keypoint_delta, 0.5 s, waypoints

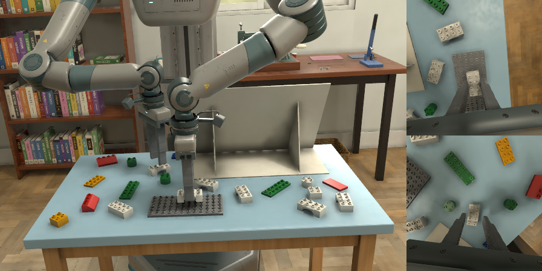R -163 507 1157, 0 100 1, -54 -1 84, 46. L -59 509 931, 0 100 0, 0 0 -100, 31. Base. Camera 557, -2 36 93, 100 5 0

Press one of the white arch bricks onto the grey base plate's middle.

R500500500 L488507509497500532498500470 B500500500
